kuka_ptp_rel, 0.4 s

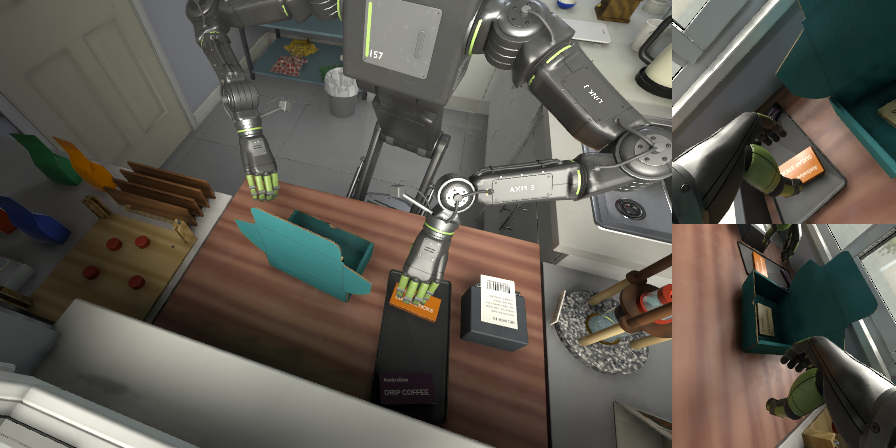R joints 59 68 -82 124 57 -42 2, 405 -194 133, 15 -9 -98, 53 84 1, 58, tips 15 10 125, 21 83 125, 4 83 125, -12 84 122, -28 86 110. L joints 65 60 -91 120 30 -66 80, 453 235 114, 0 -1 -100, -100 -8 0, 70, tips 15 -5 125, 21 -90 125, 4 -89 125, -12 -90 122, -27 -91 109. Torso joints 459. Base. Camera 782 245 770, -48 -29 -83, -50 86 -1

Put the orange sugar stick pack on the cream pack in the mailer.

R: GRIP(58.0)
L: PTP_REL {A1 -0.82, A2 3.38, A3 0.34, A4 -1.69, A5 0.69, A6 4.14, A7 -2.30}
